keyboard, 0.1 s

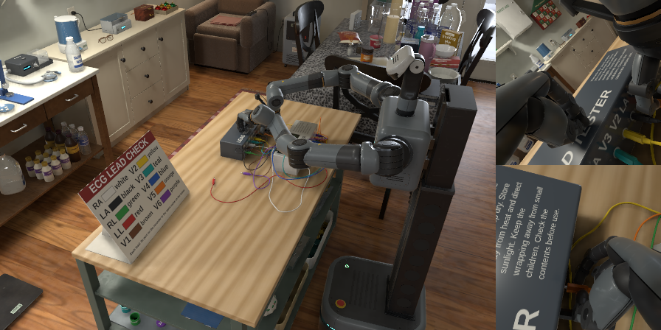R 67 1102 1845, -50 83 -26, 53 52 67, 0, tips 14 36 106, 25 55 108, 6 45 63, -14 43 57. L -10 1030 1776, -16 95 25, 50 30 -81, 0, tips 14 -48 121, 24 -51 125, 6 -53 125, -13 -51 121. Base. Camera 1129, 0 57 82, 100 0 0

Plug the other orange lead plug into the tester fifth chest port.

-
